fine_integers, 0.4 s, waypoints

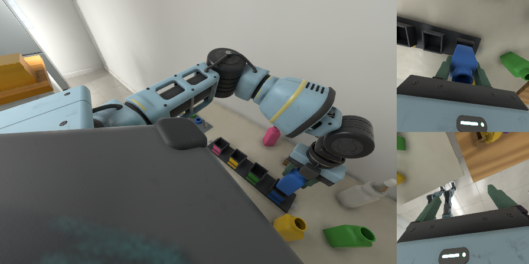R 352 -363 251, 0 -1 -100, 0 -100 1, 110. L 501 63 142, 0 1 -100, 21 -98 -1, 48. Base. Head 58 47. Camera 132 69 560, 36 59 -73, 85 -52 0
35201,-36277,25118,31354,4,44,11000,50054,6328,14174,-31176,-3257,-74,4765,0,0,0,10197,8117

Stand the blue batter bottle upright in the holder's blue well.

35218,-36296,25112,31357,2,45,11000,50094,6165,11127,-31191,-3121,-75,4273,12,-5,-1,10188,8117
